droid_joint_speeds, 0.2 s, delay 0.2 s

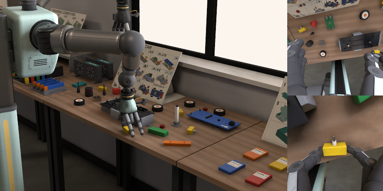R joints 97 54 -126 124 -62 -12 -115, 389 -271 803, 0 0 -100, 0 -100 0, 44, tips 0 -32 145, 23 101 130, 0 30 147, -23 101 130. L joints 135 15 -123 90 -71 43 -111, 551 100 1133, 0 0 -100, 0 -100 0, 126, tips 0 76 145, 23 -74 147, 0 -74 147, -23 -74 147. Torso joints 725. Base. Camera -439 -1987 1623, 44 83 -33, 88 -47 0

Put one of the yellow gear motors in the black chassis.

[0.34, -0.13, 0.27, 0.06, -0.32, 0.45, 0.12, 0.78, 0.000, 0.008, -0.001, 0.000, -0.019, 0.016, 0.000, -0.007, -0.001, 0.000, -0.019, 0.016, 0.00, 0.00, 0.00, -0.01, 0.00, 0.00, -0.01, 0.00, 0.000, 0.000, 0.000, 0.000, 0.000, 0.000, 0.000, 0.000, 0.000, 0.000, 0.000, 0.000, 0.000, 0.000, 0.000, 0.00]
